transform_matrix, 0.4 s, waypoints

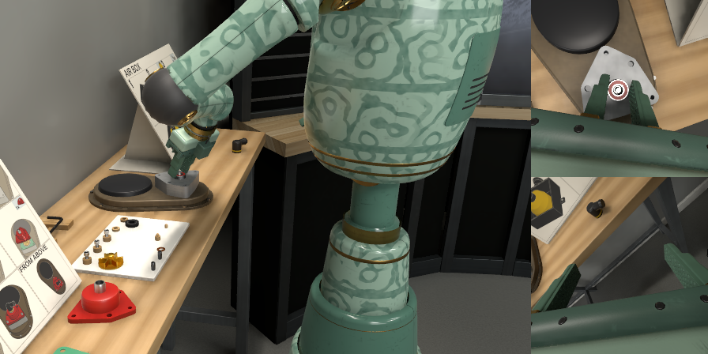R 324 -306 954, 73 29 -62, 4 -92 -39, 110. L 424 145 931, 48 -4 -88, -8 -100 0, 27. Base. Camera -426 1113 1422, 50 -79 -37, -84 -55 4
right matrix: 0.681 0.039 0.731 0.324 -0.262 -0.919 0.294 -0.306 0.683 -0.392 -0.616 0.954; gripper: 0.110
left matrix: 0.873 -0.076 0.482 0.424 -0.066 -0.997 -0.039 0.145 0.483 0.002 -0.875 0.931; gripper: 0.027
base: 0.000 0.000 0.000

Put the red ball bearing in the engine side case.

left matrix: 0.873 -0.076 0.481 0.424 -0.065 -0.997 -0.040 0.145 0.483 0.003 -0.876 0.928; gripper: 0.000
